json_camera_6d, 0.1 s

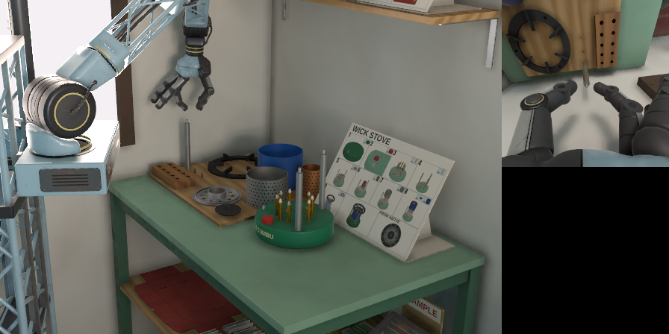R -201 -215 2498, -8 92 40, -92 9 -38, 29, tips 0 -27 176, 30 125 157, 0 25 178, -30 124 157. Base. Camera 1717, 1 -94 -34
{"arm": {"position": [-0.201, -0.215, 2.498], "rotation": [0.377, 0.393, -0.838, -0.923, 0.086, -0.375], "gripper": 0.029, "thumb": [0.000, -0.027, 0.176], "index": [0.030, 0.125, 0.157], "middle": [0.000, 0.025, 0.178], "ring": [-0.030, 0.124, 0.157]}, "base": [0.000, 0.000, 0.000]}

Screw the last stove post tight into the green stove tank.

{"arm": {"position": [-0.216, -0.212, 2.529], "rotation": [0.494, 0.384, -0.780, -0.865, 0.123, -0.487], "gripper": 0.029, "thumb": [0.000, -0.027, 0.176], "index": [0.030, 0.125, 0.157], "middle": [0.000, 0.025, 0.178], "ring": [-0.030, 0.124, 0.157]}, "base": [0.000, 0.000, 0.000]}
